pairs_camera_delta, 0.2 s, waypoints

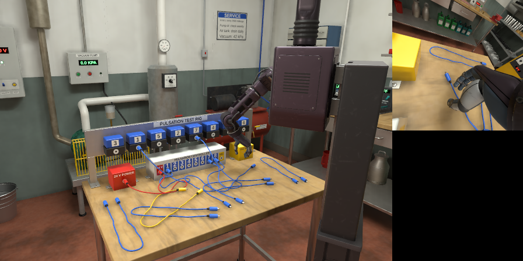R 223 113 1406, -13 88 45, 99 16 -4, 28, tips 13 19 104, 18 60 105, 3 60 105, -11 60 102, -23 62 92. Base. Camera 1414, 0 -96 -28

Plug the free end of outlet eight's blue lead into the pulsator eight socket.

position x=+30 y=+4 z=+12 rotation rx=-2.7 ry=+16.9 rz=-0.8 grip=-1 thumb thumb_x=+0 thumb_y=+0 thumb_z=+0 index index_x=+0 index_y=+0 index_z=+0 middle middle_x=+0 middle_y=+0 middle_z=+0 little little_x=+0 little_y=+0 little_z=-1
